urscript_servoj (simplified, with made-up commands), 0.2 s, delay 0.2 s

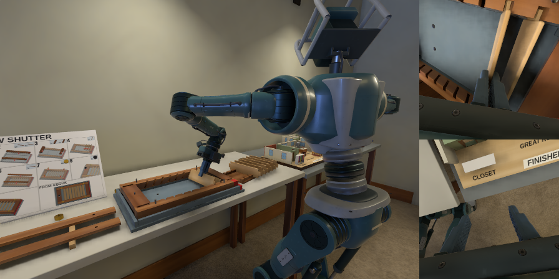R joints 74 89 -76 126 -91 89 32, 328 -373 162, 0 0 -100, 10 -100 0, 63. L joints 91 52 -117 110 -105 94 -110, 377 337 63, -15 47 -87, 13 -86 -49, 5. Torso joints 422. Base. Camera -391 695 388, 87 -45 -19, -46 -89 0
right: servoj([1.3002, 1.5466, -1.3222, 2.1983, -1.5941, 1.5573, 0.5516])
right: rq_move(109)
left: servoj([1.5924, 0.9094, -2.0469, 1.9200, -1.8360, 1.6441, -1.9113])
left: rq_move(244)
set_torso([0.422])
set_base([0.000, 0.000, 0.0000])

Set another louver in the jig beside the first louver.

right: servoj([1.3001, 1.5450, -1.3223, 2.1969, -1.5943, 1.5580, 0.5519])
left: servoj([1.5881, 0.9279, -2.0620, 1.9580, -1.9052, 1.6200, -1.8849])
left: rq_move(255)
